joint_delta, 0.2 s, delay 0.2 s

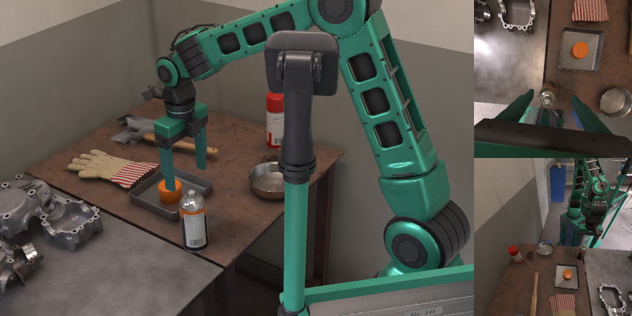R joints -37 22 17 102 13 55 0, 638 360 193, 1 0 -100, 67 -74 1, 98. Camera -549 414 977, 84 -13 -53, -17 -99 -3

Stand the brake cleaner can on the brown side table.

R505481519533493493547500
